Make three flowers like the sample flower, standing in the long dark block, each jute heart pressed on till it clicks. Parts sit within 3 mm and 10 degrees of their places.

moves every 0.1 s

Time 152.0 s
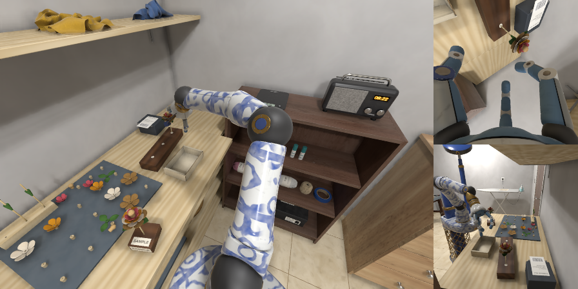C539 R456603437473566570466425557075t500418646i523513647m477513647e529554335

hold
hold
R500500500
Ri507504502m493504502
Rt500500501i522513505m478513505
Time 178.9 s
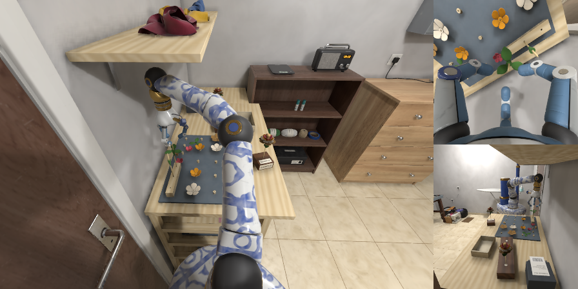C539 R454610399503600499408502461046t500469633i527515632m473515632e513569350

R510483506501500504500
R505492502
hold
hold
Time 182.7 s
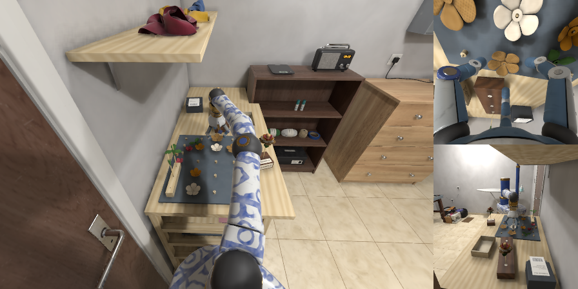C539 R500643453498597524406490533075t500454647i539523647m461523647e523593361

R498518507498500501500
R499517506498500501500
R499515504
R500512501499500500500
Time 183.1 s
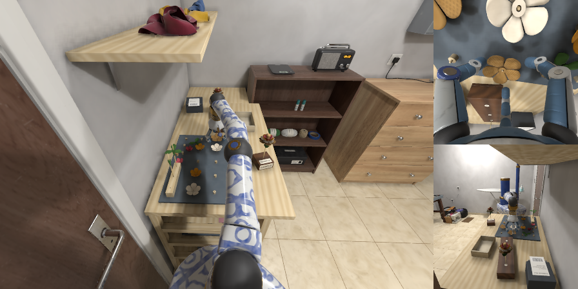C539 R499650456497598521406489533075t500454647i539523647m461523647e518599363

R501508500
R500504500
hold
hold
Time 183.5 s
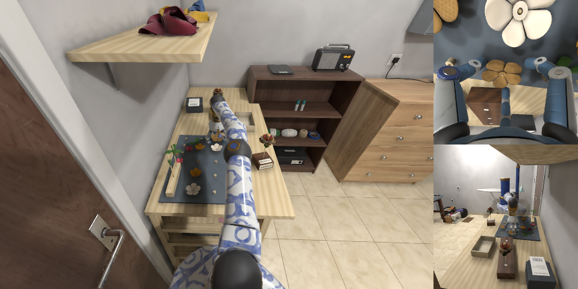C539 R499652455496598520406489533075t500454647i538523646m461523647e517600364

hold
R500501501499500499500t500505500i496497500m504497500
R500500501
R500499501t500505500m504498500
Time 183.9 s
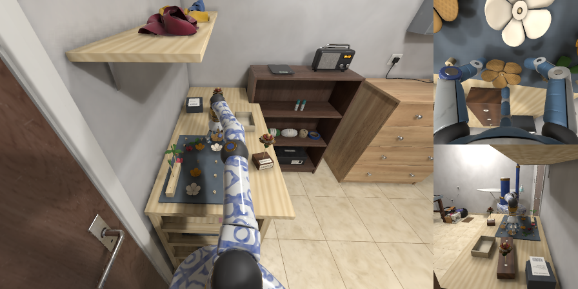C539 R500652455496598519406490533069t500458647i537522646m463521647e515601364

Rt500505500i496497500m504498500
Rt500505500i496497500m504498500
Rt500501500i500499500m501499500
Ri500499500m501499500
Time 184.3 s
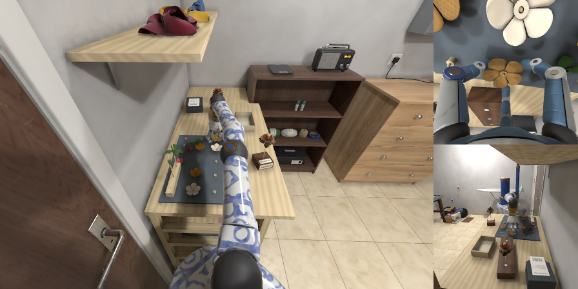C539 R500652456497598519406490533061t500462647i533519646m466520647e514601364

Ri501500500
Rt500502500i499500500m502498500
hold
hold
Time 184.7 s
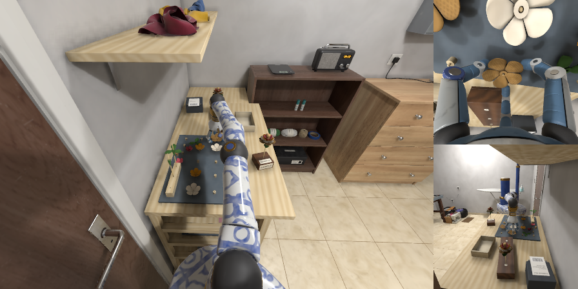C539 R500652456497598520406490533061t500462647i533519646m466520647e514601364

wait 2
R500498499
R500497499
R500495500
R500493500501500500500
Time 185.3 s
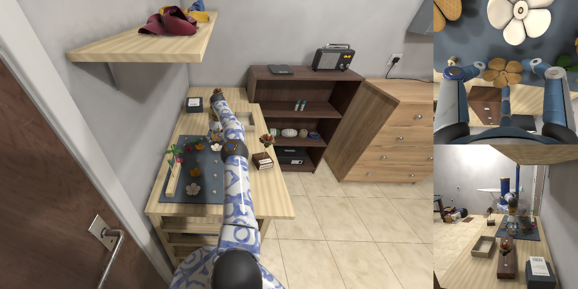C539 R500651455497598519406490533061t500462647i533519646m466520647e514600364

R500491499502500500500
R500488497
R496484494501501501500
R490479489500502501500
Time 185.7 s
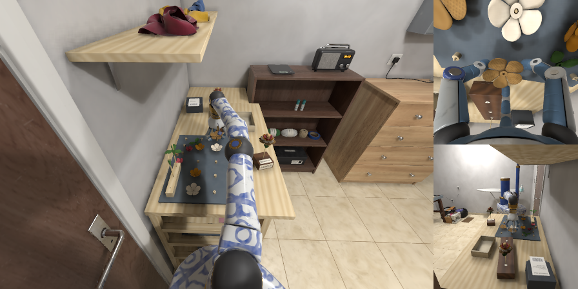C539 R499646454497598522406489534061t500462647i533519646m466520647e519596362

R482473480498505501500
R473469472496509501500
R469469467495511502500
R468470466494511502500
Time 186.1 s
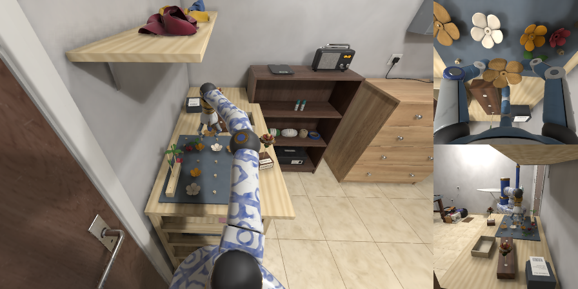C539 R489634443497598518411489544061t500462647i533519646m466520647e522585359

R468471465494511501500
R466472465494511501500
R466473464495511501500
R466474464495511501500
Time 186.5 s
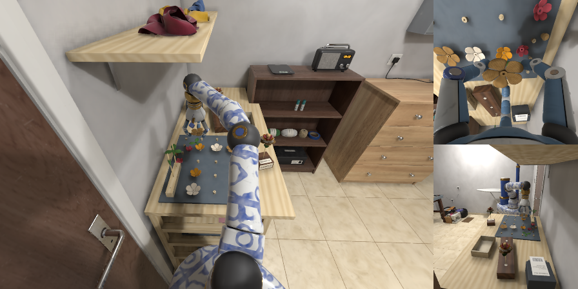C539 R476623430498599512418492557061t500462647i533519646m466520647e519576355

R465475464494511501500
R465476465494511501500
R469479468495510500500
R474483473496508500500
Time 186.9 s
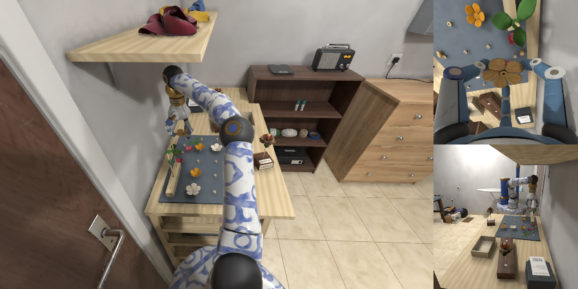C539 R460612413499600504430496571061t500462647i533519646m466520647e512570351

R482489481
R489495488
R495498494
hold
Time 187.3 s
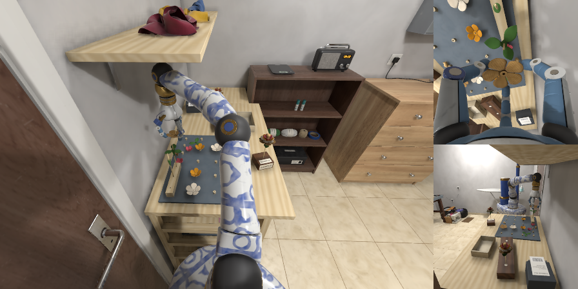C539 R454609407499600502433497574061t500462647i533519646m466520647e510568350

R499500500
hold
hold
hold
R498501492503499500500
